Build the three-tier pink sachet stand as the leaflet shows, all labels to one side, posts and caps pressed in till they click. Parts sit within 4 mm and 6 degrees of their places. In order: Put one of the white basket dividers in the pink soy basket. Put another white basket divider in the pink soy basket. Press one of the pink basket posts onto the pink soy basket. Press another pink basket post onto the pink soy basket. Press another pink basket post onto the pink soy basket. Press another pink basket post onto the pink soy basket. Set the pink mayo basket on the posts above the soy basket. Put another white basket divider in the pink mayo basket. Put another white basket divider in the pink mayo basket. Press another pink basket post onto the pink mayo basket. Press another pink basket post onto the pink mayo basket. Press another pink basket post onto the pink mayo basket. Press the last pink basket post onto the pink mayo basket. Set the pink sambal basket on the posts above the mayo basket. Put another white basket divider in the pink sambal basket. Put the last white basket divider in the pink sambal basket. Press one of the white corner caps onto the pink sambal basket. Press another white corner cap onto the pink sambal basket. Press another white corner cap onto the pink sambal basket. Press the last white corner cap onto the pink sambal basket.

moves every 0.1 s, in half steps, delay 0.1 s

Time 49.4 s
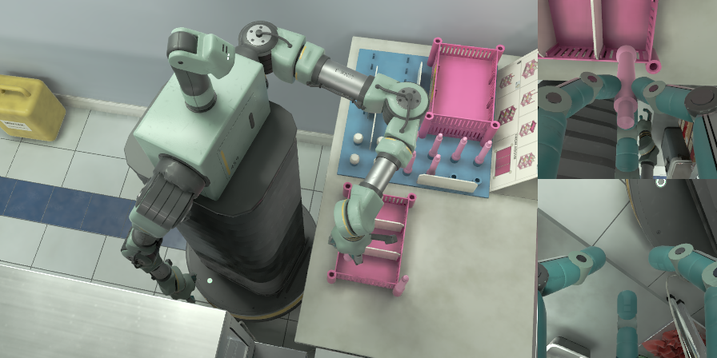C567 R388988350501600508600500498040t500472647i524514647m476514647e384860355 L520844341501600501531500405011t500513645i513493646m488493646e553780403

L461506475
L484502490498506500500
hold
hold
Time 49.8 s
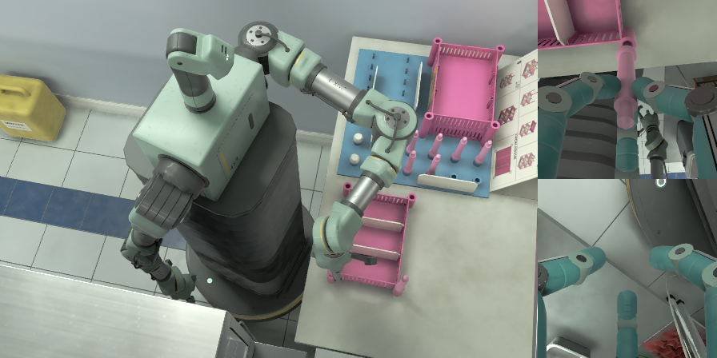C567 R388988350501600508600500498040t500472647i524514647m476514647e384860355 L511846335501600500519500402011t500513645i513493646m488493646e547781395

hold
hold
Li472514479
L500496504
L500496506
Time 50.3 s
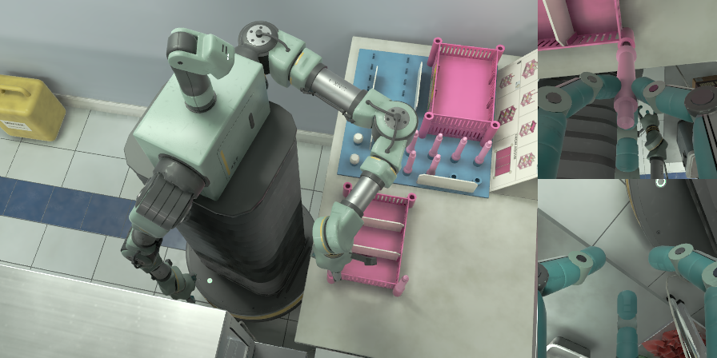C567 R388988350501600508600500498040t500472647i524514647m476514647e384860355 L511846334501600500519500402011t500512645i513493646m488493646e547781395

hold
L500498504
hold
hold
L500500502
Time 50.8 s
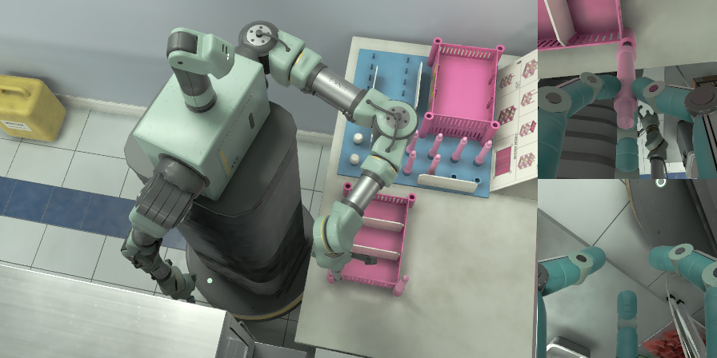C567 R388988350501600508600500498040t500472647i524514647m476514647e384860355 L512846335501600500519500402011t500512645i513493646m488493646e547781395

L498504502
L498508502
L498512502
L500512502
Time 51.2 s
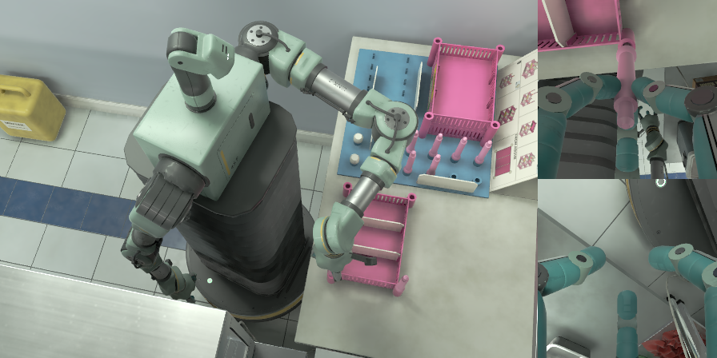C567 R388988350501600508600500498040t500472647i524514647m476514647e384860355 L512847335501600500519500402011t500512645i513493646m488493646e547781395

L500512504
L498512504
L498512504
L498510502
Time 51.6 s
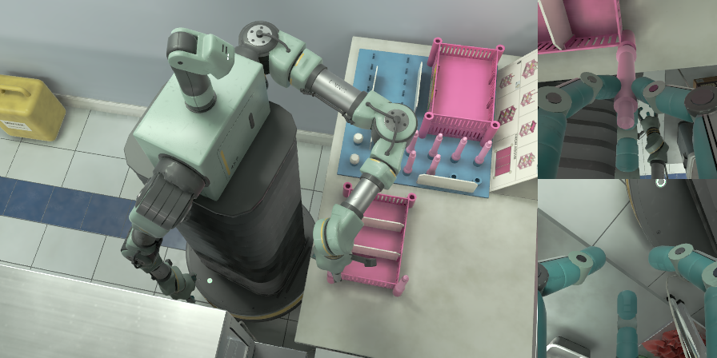C567 R388988350501600508600500498040t500472647i524514647m476514647e384860355 L512850335501600500519500402011t500512645i513493646m488493646e547783395

L500510502
L500510502
L500512502
L500512504
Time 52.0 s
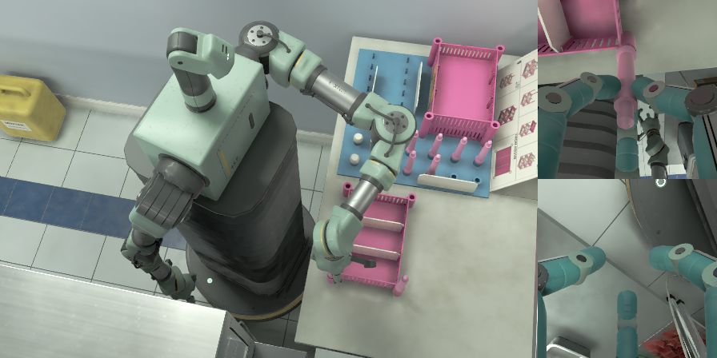C567 R388988350501600508600500498040t500472647i524514647m476514647e384860355 L512853335501600500519500402011t500512645i513493646m488493646e547785395

L498512504
L498512504
L500512502
L500514502
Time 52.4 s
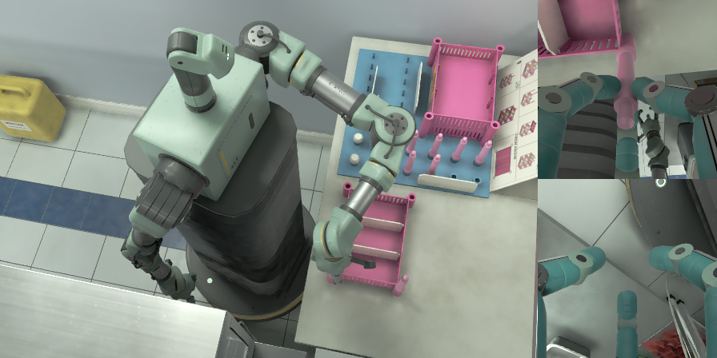C567 R388988350501600508600500498040t500472647i524514647m476514647e384860355 L512854334501600500519500402011t500512645i513493646m488493646e547786395

L500518504
L500498502t500479487i470515478m530515478
hold
L500496502t500478486i471517478m529517477
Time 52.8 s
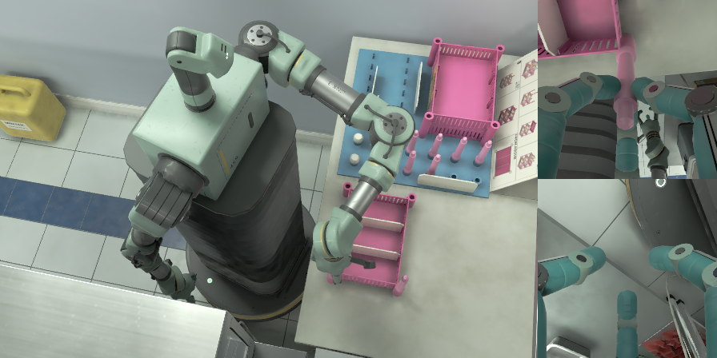C567 R388988350501600508600500498040t500472647i524514647m476514647e384860355 L512855334501600500519500402011t500512645i513493646m488493646e546786394

hold
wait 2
L498496504t500482490i476514484m525514483
Lt500493497i490506495m510506495
L498494504t500501500i501500500m499500500
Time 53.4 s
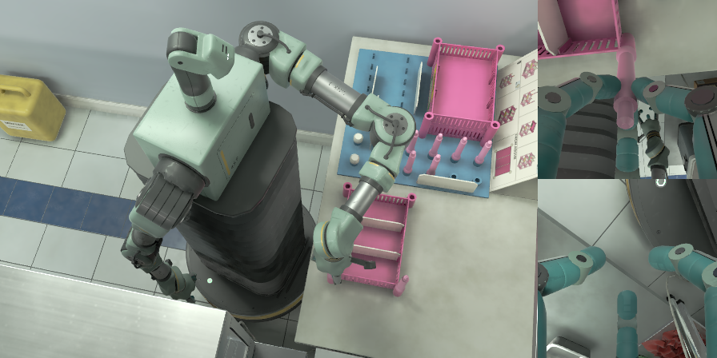C567 R388988350501600508600500498040t500472647i524514647m476514647e384860355 L512855334501600500519500402011t500513645i513493646m488493646e547786395

L500492504t500502500i501499500m499499500
L500472504t500502499i502498499m498499499
L500448504t500503499i503498499m497498499
L504426508500498502500t500512500i509494500m489494500
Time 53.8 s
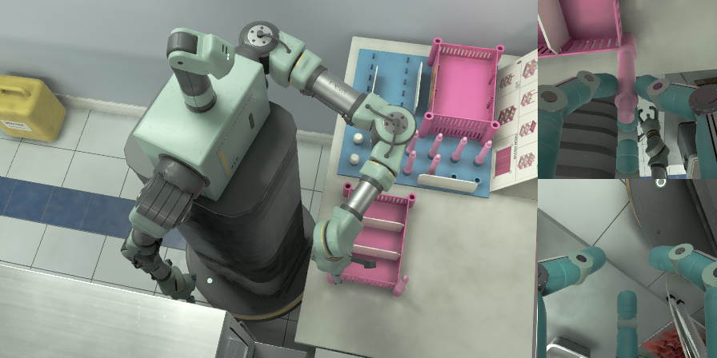C567 R388988350501600508600500498040t500472647i524514647m476514647e384860355 L512851335501600500519500402018t500516645i516491646m485492646e547783395

L512420514500494502500t500515501i512493501m487492500
L537432537500482500500
L564452562500468500500m495497500
L592474588500454500500t500502500
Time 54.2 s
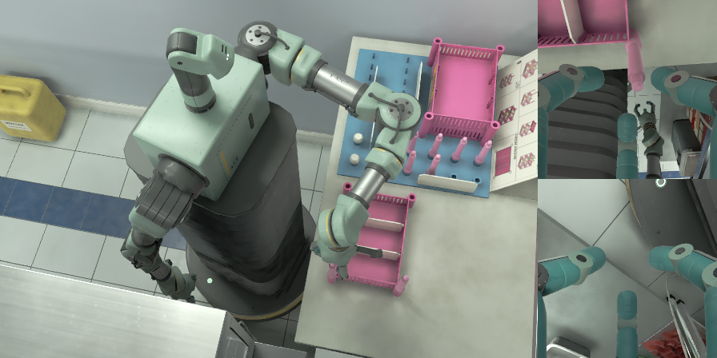C567 R388988350501600508600500498040t500472647i524514647m476514647e384860355 L516840338500600500526500403045t500530646i526485647m473485646e549777397

L609490603500444500500
L617498609500440500500
L617504611502440500500e544518633
L615508611502440500500e534520633
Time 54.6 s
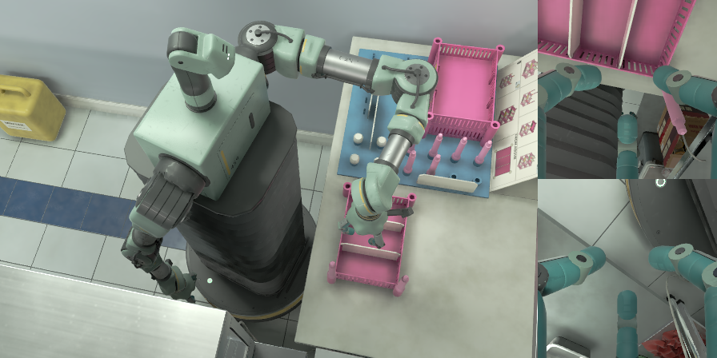C567 R388988350501600508600500498040t500472647i524514647m476514647e384860355 L535838355500600500556499417047t500532646i527484647m473484646e559776417

L615510611502440500500
L617510611500440500500
L617512611500440500500
L617514611500440500500
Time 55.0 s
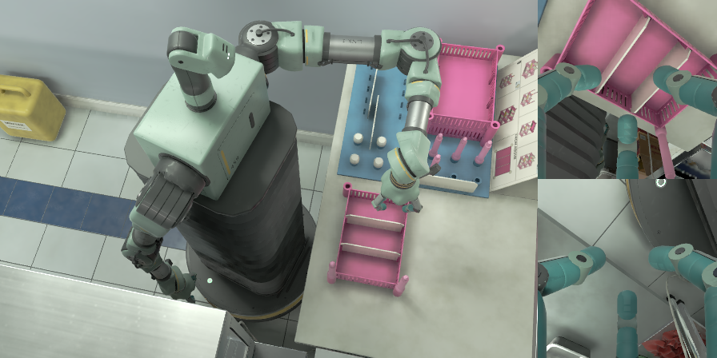C567 R388988350501600508600500498040t500472647i524514647m476514647e385860355 L555840374500600500582500442047t500532646i528484647m473484646e564779441

L617514609500440500500
L617514609502440500500
L615516609502440498500
L615516609502440498500
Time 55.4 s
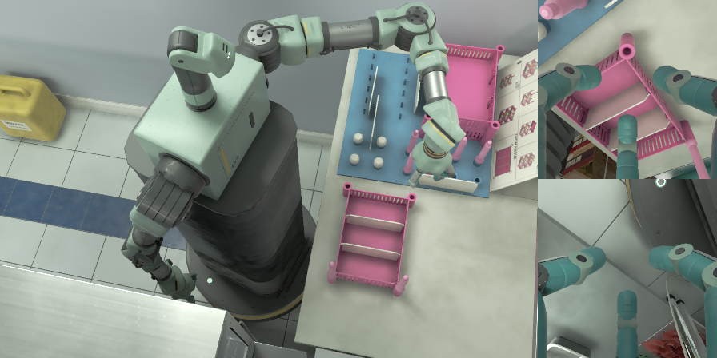C567 R388988350500600508600500498040t500472647i524514647m476514647e385860355 L579844396499600500598501480047t500532646i528484647m473484646e563781464

L615518607500440498500
L613518605500442500500
L607520599500444500500
L586520582500454498500
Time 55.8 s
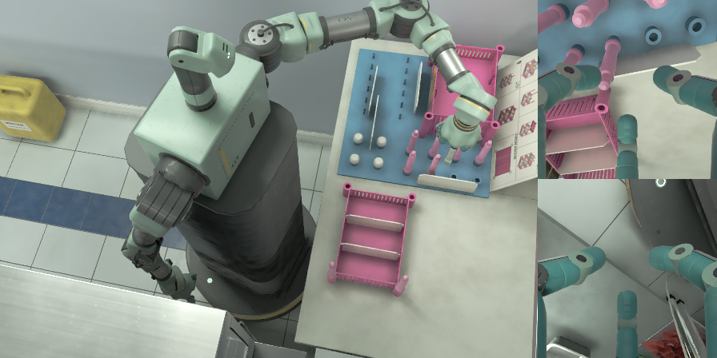C567 R388988350500600508600500498040t500472647i524514647m476514647e385860355 L597847412499600500599501512047t500532646i528484647m473484646e562782472

L564516562502466498500
L535510535502480498500
L514504516
hold
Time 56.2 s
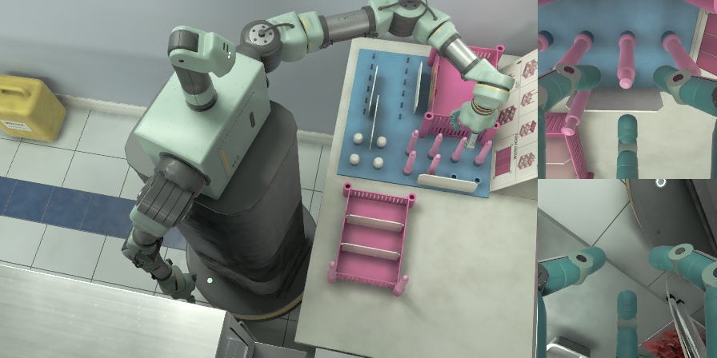C567 R388988351500600508600500498040t500472647i524514647m476514647e385860355 L608850423499600500595501531047t500532646i528484647m473484646e561784474

hold
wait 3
L496496496
hold
hold
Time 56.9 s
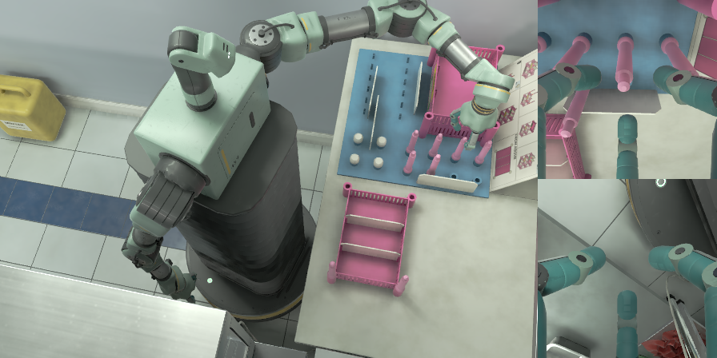C567 R388988351500600508600500498040t500472647i524514647m476514647e385860355 L608850422499600500595501531047t500532646i528484647m473484646e561784474

hold
hold
L496522500t500492500i493504500m506504500
L496546498498500498500t500489500i489506500m510505500
L496562500t500489500i489506500m510505500
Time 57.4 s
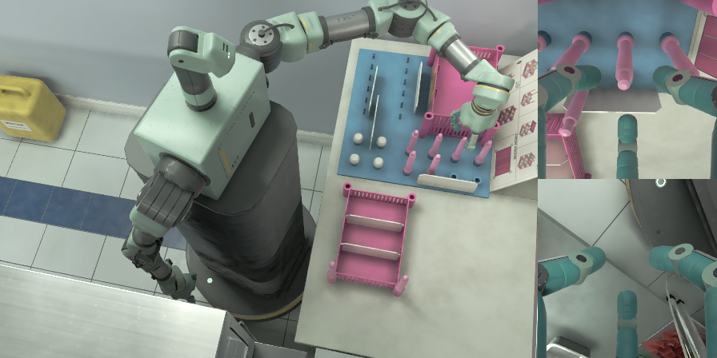C567 R388988350500600508600500498040t500472647i524514647m476514647e385860355 L608852422499600500595500531039t500527646i524486647m475486646e561786474

L496558500t500489500i489506499m510506500
L496540500t500494500i498501499m505503500
L498522498t500492497i489507495m511506495
Lt500497500i498502500m503501500
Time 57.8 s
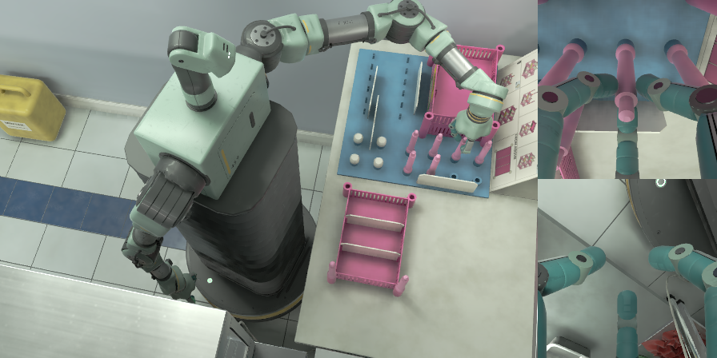C567 R388988351500600508600500498040t500472647i524514647m476514647e385860355 L608861422500600499595500531017t500516646i514491646m485491647e560790473

Lt500495498i494504497m507504497
Lt500483491i479512486m521512486
Lt500473482i467519472m533519472
Lt500472481i467519471m533519471
